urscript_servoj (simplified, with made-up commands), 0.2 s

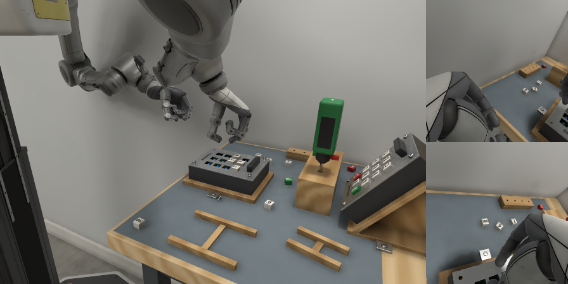R joints 59 44 -97 122 25 -72 100, 500 -73 965, -18 1 -98, 98 13 -18, 9, tips 17 33 123, 18 69 124, 7 47 77, -11 44 69. L joints -10 35 -53 130 -22 -53 109, 395 81 980, 21 -69 -69, -92 -38 9, 3, tips 17 -36 122, 18 -65 124, 7 -47 81, -11 -44 71. Torso joints 919. Base. Camera 361 -742 1230, 15 92 -36, 99 -16 1
right: servoj([1.0324, 0.7678, -1.6908, 2.1275, 0.4319, -1.2490, 1.7495])
right: rq_move(232)
right: set_thumb([0.017, 0.033, 0.123])
right: set_index([0.018, 0.069, 0.124])
right: set_middle([0.007, 0.047, 0.077])
right: set_ring([-0.011, 0.044, 0.069])
left: servoj([-0.1754, 0.6177, -0.9305, 2.2757, -0.3836, -0.9257, 1.9042])
left: rq_move(247)
left: set_thumb([0.017, -0.036, 0.122])
left: set_index([0.018, -0.065, 0.124])
left: set_middle([0.007, -0.047, 0.081])
left: set_ring([-0.011, -0.044, 0.071])
set_torso([0.919])
set_base([0.000, 0.000, 0.0000])

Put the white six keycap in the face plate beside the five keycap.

right: servoj([0.9947, 0.6778, -1.6191, 2.0711, 0.4629, -1.4184, 1.9568])
right: set_thumb([0.016, 0.033, 0.123])
right: set_index([0.018, 0.068, 0.123])
right: set_middle([0.007, 0.047, 0.079])
right: set_ring([-0.011, 0.043, 0.071])
left: servoj([-0.1774, 0.6173, -0.9300, 2.2715, -0.3857, -0.9203, 1.9052])
left: rq_move(246)
left: set_index([0.019, -0.065, 0.123])
left: set_ring([-0.010, -0.044, 0.072])
set_torso([0.921])
